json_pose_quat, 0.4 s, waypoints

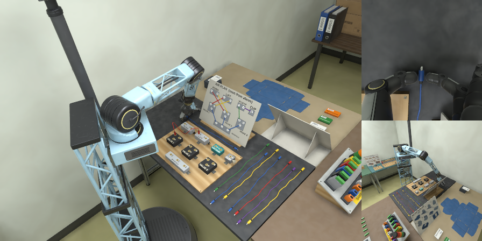R 526 613 5, -5 26 -97, 93 37 5, 17, tips 0 -21 157, 30 125 157, 0 19 160, -30 124 157. Camera 100 -960 1393, 17 74 -66, 94 -32 -11
{"arm": {"position": [0.526, 0.613, 0.005], "rotation": [0.093, -0.552, -0.823, -0.094], "gripper": 0.017, "thumb": [0.000, -0.021, 0.157], "index": [0.030, 0.125, 0.157], "middle": [0.000, 0.019, 0.160], "ring": [-0.030, 0.124, 0.157]}}

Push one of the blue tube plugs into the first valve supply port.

{"arm": {"position": [0.526, 0.613, 0.004], "rotation": [0.093, -0.552, -0.823, -0.095], "gripper": 0.012, "thumb": [0.000, -0.018, 0.159], "index": [0.030, 0.124, 0.157], "middle": [0.000, 0.016, 0.160], "ring": [-0.030, 0.125, 0.157]}}
